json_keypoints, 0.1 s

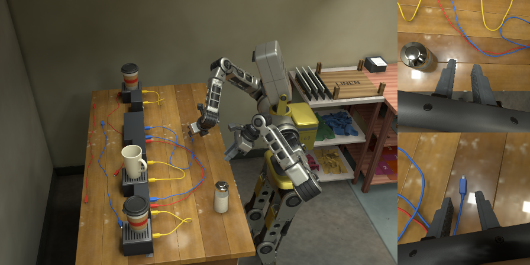R 431 -65 1149, 26 -59 -76, -92 -40 0, 34. L 344 297 1300, 57 -9 -82, -17 -99 0, 24. Base. Camera 633 1548 2411, -11 -78 -61, -99 14 0
{"right": {"points": [399.8, 6.4, 1241.1, 455.2, -53.8, 1149.3, 405.8, -75.4, 1149.4]}, "left": {"points": [276.3, 308.8, 1398.7, 340.5, 275.7, 1300.4, 348.1, 319.1, 1300.6]}, "base": [0.0, 0.0, 0.000]}

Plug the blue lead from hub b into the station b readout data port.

{"right": {"points": [408.6, -13.8, 1221.1, 464.2, -73.8, 1129.3, 414.8, -95.6, 1129.4]}, "left": {"points": [276.5, 308.5, 1398.7, 340.6, 275.5, 1300.3, 348.2, 318.8, 1300.6]}}
